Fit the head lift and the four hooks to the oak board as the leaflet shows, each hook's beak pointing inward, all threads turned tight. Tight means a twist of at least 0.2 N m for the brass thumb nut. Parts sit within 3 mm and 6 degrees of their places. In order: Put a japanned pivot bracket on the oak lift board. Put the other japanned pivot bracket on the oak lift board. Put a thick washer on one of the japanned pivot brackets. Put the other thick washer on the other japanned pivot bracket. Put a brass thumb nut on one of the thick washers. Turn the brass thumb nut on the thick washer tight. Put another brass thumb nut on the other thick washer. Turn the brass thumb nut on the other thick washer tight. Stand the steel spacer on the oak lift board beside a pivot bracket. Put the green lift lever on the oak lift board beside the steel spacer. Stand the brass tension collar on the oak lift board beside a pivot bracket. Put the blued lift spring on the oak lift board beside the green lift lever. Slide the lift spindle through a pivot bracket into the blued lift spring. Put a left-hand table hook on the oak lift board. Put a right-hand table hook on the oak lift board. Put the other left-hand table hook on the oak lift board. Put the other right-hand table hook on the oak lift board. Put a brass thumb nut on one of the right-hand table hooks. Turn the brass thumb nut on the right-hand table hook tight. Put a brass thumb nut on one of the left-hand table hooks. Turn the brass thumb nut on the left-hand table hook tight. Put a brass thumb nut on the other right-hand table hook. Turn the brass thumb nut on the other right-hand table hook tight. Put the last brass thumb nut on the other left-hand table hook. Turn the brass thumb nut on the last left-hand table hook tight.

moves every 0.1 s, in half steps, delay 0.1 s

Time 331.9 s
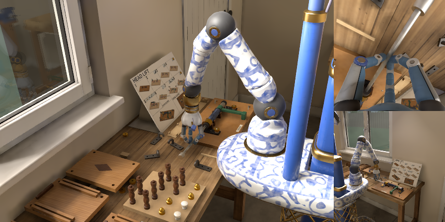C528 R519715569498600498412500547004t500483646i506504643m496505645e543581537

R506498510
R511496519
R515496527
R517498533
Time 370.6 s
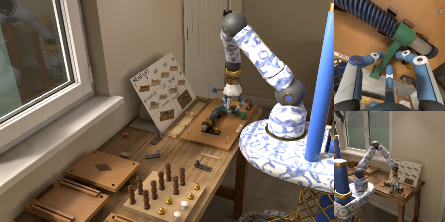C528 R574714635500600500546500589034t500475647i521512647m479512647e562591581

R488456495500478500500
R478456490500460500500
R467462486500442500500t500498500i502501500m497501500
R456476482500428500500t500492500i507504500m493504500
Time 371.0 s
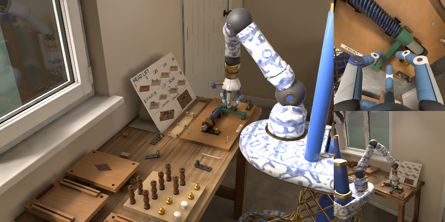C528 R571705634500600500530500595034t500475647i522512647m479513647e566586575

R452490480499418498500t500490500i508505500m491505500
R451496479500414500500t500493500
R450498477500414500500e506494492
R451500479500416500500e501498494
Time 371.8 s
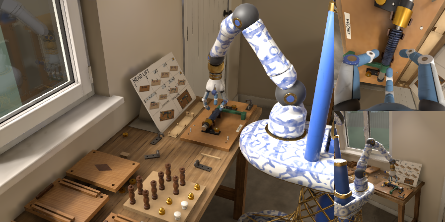C528 R550703625501600500421500561054t500465647i530517647m469518647e570582571

R489512496500484500500
R496506498501494502500
hold
hold
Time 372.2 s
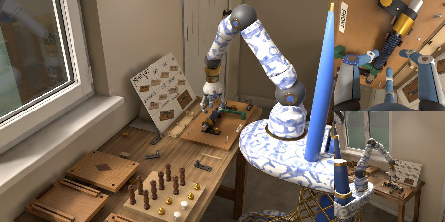C528 R547706624500600500411500547054t500465647i530517647m469518647e569583572

hold
R493488498500504500500t500503500i497498500m503499500
R481474493500510500500t500509500i492495500m507496500
R458464481497522500500t500513500i489494500m510494500
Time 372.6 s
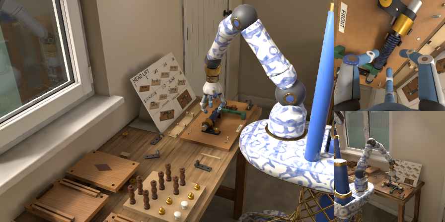C528 R547705624500600501412500548053t500466647i529517647m470518647e570583572

R433464470497534500500t500506500i496498500m505497500
R407474458500546500500t500505498i493496497m507496498
R389486452500554500500t500503500i497498500m502499500
R381496448500558500500t500502499i498499499m502499499
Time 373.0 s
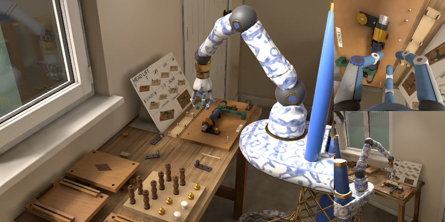C528 R533698617500600500426500568032t500476646i521512646m478513646e566583564

R380500447500560500500t500506498i493496497m507496497e439546452
R380500447498560501500t500499500i501500500m500500501e440552453
R381504448500560503500t500503499i496497499m504497499
R389516452500554503500t500498502i503501502m498501502
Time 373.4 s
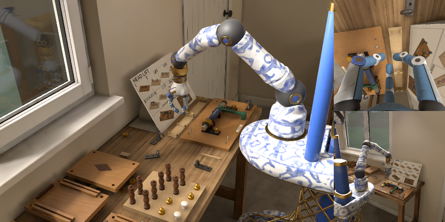C528 R506697606501600500463501593022t500481645i515509644m483510645e553593554

R403532459500548503500t500501500i498499500m503498499
R429548471500536503500t500498501i503502501m499501501
R455556480498524501500
R478546492498512501500
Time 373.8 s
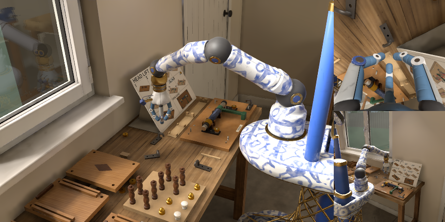C528 R487702597501600500496500600022t500480646i516509646m483509646e542607549

R492530499500504503500
R500514500
hold
hold
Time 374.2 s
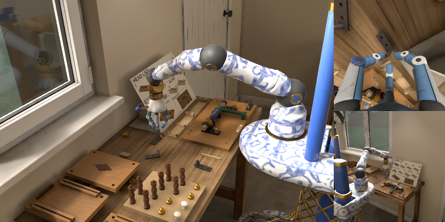C528 R482711595500600500504500600026t500479646i519511646m482510646e539612549

hold
R500504500
R500510503
R500520503
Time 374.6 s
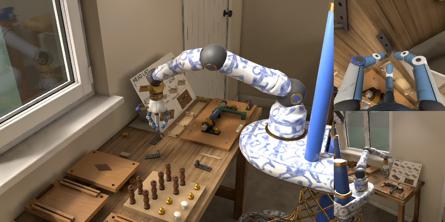C528 R482711595500600500504500600026t500479646i519511646m482510646e539612549

R501530502
R501536502
R501536502
R501526502
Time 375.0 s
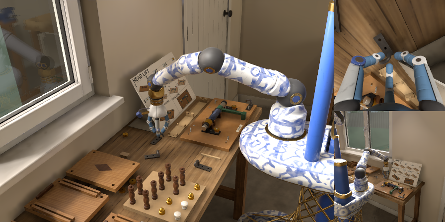C528 R482719596500600500504500600026t500479646i519511646m482510646e537615550

R500516500
R500508500
R500502500
hold
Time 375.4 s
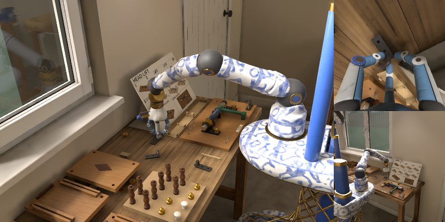C528 R482722596500600500504500600026t500479646i519511646m482510646e536617551

Rt500504500i497498500m504498500
hold
Rt500505500i497498500m504498500
Rt500504500i496498500m504497500
Rt500504500m504497500
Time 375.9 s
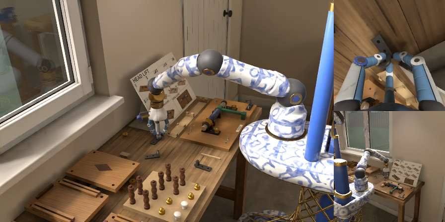C528 R482722596500600500504500600020t500483646i516509646m485509646e536617551

Rt500504500i496498500m504497500
Rt500505500i496498500m504498500
Rt500501500i496498500m505498500
Rt500499500i496498501m500500499
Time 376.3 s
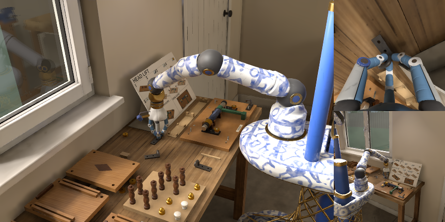C528 R482722596500600500504500600010t500487647i512507646m489506647e536617551

Rt500502499i499500499m502498498
Rt500512494i488493492m513492491
Rt500519490i480488485m523487485
Rt500518490i479488485m523487484
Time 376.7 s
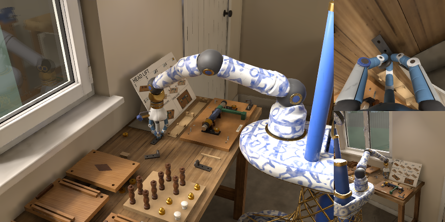C528 R482722596500600500504500600006t500489646i510506646m491505646e536617551

hold
Rm521487485
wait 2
R500490500
R500480500
